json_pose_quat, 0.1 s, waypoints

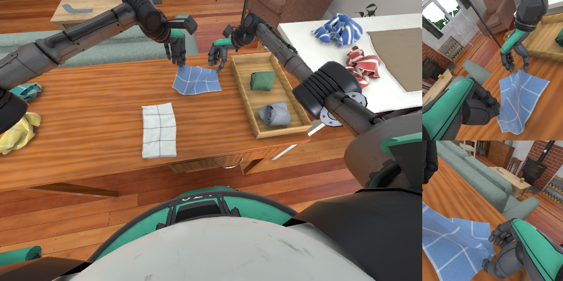R 684 -141 834, -14 27 -95, 89 46 0, 36, tips 15 21 124, 21 72 126, 4 72 126, -12 73 122, -27 75 110. L 611 8 919, -1 0 -100, -92 40 0, 0, tips 16 -44 124, 22 -53 127, 5 -47 125, -12 -47 122, -28 -49 109. Base. Head -10 58. Camera 119 -12 1273, 41 -9 -91, -17 -98 2
{"right": {"position": [0.684, -0.141, 0.834], "rotation": [0.132, -0.512, -0.845, -0.082], "gripper": 0.036, "thumb": [0.015, 0.021, 0.124], "index": [0.021, 0.072, 0.126], "middle": [0.004, 0.072, 0.126], "ring": [-0.012, 0.073, 0.122], "little": [-0.027, 0.075, 0.110]}, "left": {"position": [0.611, 0.008, 0.919], "rotation": [0.004, 0.549, -0.836, 0.000], "gripper": 0.000, "thumb": [0.016, -0.044, 0.124], "index": [0.022, -0.053, 0.127], "middle": [0.005, -0.047, 0.125], "ring": [-0.012, -0.047, 0.122], "little": [-0.028, -0.049, 0.109]}, "base": [0.000, 0.000, 0.000], "head": [-0.176, 1.013]}

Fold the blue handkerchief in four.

{"right": {"position": [0.684, -0.135, 0.816], "rotation": [0.129, -0.512, -0.845, -0.081], "thumb": [0.014, 0.020, 0.124]}, "left": {"position": [0.611, 0.007, 0.920], "thumb": [0.019, -0.076, 0.107], "index": [0.019, -0.031, 0.116], "middle": [0.005, -0.039, 0.120]}, "head": [-0.185, 1.007]}
